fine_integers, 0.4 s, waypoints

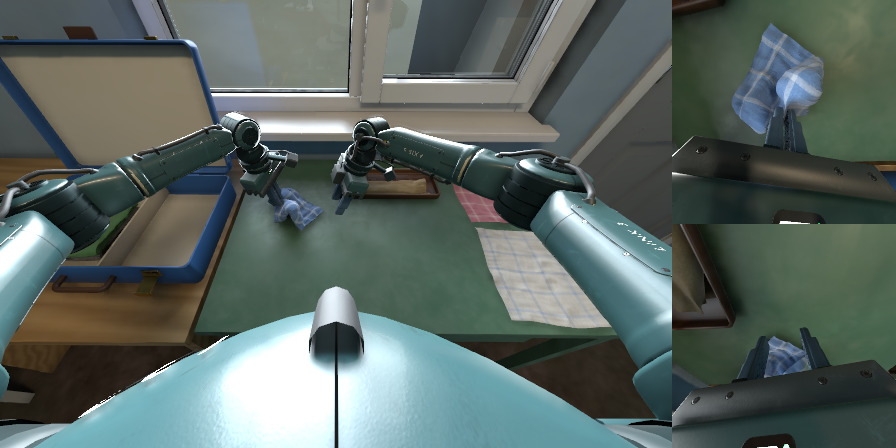R 565 -5 811, -1 32 -95, -98 -18 -5, 44. L 575 158 814, 9 -16 -98, -92 35 -14, 4. Base. Head 0 50. Camera 107 0 1265, 65 0 -76, 0 -100 0
56478,-519,81051,-22140,18344,3114,4400,57527,15769,81407,17512,-25698,2917,421,0,0,0,12,8690

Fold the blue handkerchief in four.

56485,3265,80171,-20180,19538,4291,4400,57280,16498,80928,19928,-22657,3165,495,0,-3,0,15,8690
